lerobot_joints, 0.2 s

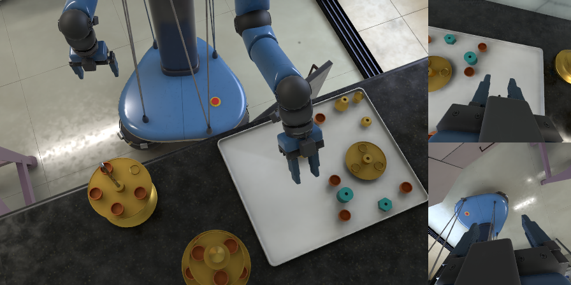R joints 2 -30 140 0 -109 -2, 240 -220 -1, 0 0 -100, 0 -100 0, 94. L joints 9 14 106 -5 -80 7, 628 323 94, 61 19 -77, 29 -96 0, 40. Torso joints 639. Base. Camera 910 74 1062, -37 3 -93, 8 100 0
{"right_j1.pos": 1.5, "right_j2.pos": -30.4, "right_j3.pos": 139.9, "right_j4.pos": 0.0, "right_j5.pos": -109.5, "right_j6.pos": -1.5, "right_grip.pos": 100, "left_j1.pos": 9.1, "left_j2.pos": 13.8, "left_j3.pos": 105.9, "left_j4.pos": -5.0, "left_j5.pos": -80.2, "left_j6.pos": 7.2, "left_grip.pos": 43, "t1.pos": 639.2, "forward.pos": 0.0, "left.pos": 0.0, "turn_left.pos": 0.0}

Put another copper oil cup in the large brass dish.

{"right_j1.pos": 1.5, "right_j2.pos": -30.4, "right_j3.pos": 139.9, "right_j4.pos": 0.0, "right_j5.pos": -109.5, "right_j6.pos": -1.5, "right_grip.pos": 100, "left_j1.pos": 14.8, "left_j2.pos": 14.8, "left_j3.pos": 101.5, "left_j4.pos": -2.2, "left_j5.pos": -76.3, "left_j6.pos": 2.7, "left_grip.pos": 43, "t1.pos": 639.2, "forward.pos": 0.0, "left.pos": 0.1, "turn_left.pos": 0.0}
